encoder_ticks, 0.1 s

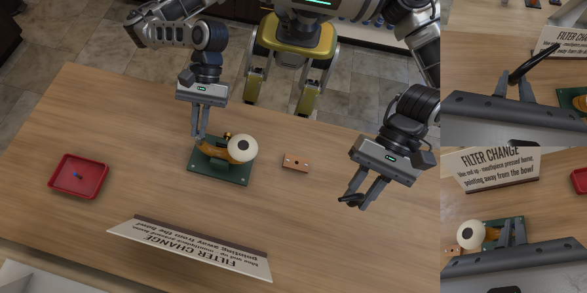R joints 65 48 -48 122 -130 95 53, 502 -194 137, 67 4 -74, 7 -100 0, 8. L joints 66 39 -46 107 -132 85 36, 572 164 158, 71 -18 -68, -24 -97 0, 22. Torso joints 333. Camera 763 -70 679, -40 -11 -91, -27 96 1
2787,2591,1497,3441,566,3125,2651,8,2798,2491,1530,3267,544,3012,2460,22,333

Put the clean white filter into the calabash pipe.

2774,2594,1493,3444,555,3114,2653,7,2798,2491,1530,3266,544,3012,2459,0,333
